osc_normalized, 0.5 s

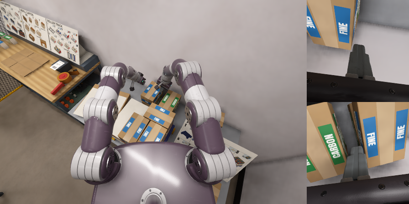R 587 -62 237, 10 15 -98, 52 83 18, 0. L 667 78 236, 38 -32 -87, 57 82 -5, 0. Base. Head 0 58. Camera 14 0 995, 53 0 -85, 0 -100 0

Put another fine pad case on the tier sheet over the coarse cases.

[-0.003, -0.011, -0.303, 0.000, 0.000, 0.000, 1.00, 0.025, 0.007, -0.299, 0.000, 0.000, 0.000, 1.00, 0.000, 0.000, 0.000, 0.000, 0.000]
